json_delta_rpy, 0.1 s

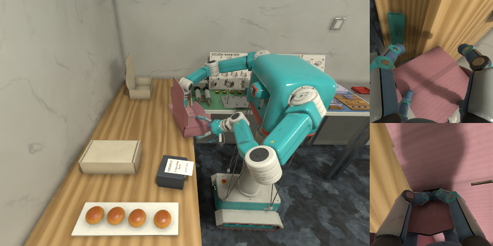R 549 -127 17, 18 2 -98, -74 67 -12, 0, tips 0 -7 120, 7 0 122, 0 7 123, -7 0 122. L 404 123 78, 68 -40 -62, 53 85 2, 110, tips 0 62 123, 62 0 124, 0 -61 123, -86 0 115. Base. Camera 500 903 692, 1 -81 -59, -100 -3 3

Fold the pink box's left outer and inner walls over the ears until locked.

{"left": {"position": {"x": 10.1, "y": -1.2, "z": 0.8}, "rotation": {"roll": 0.2, "pitch": 0.5, "yaw": -0.5}, "grip": 0.78}}
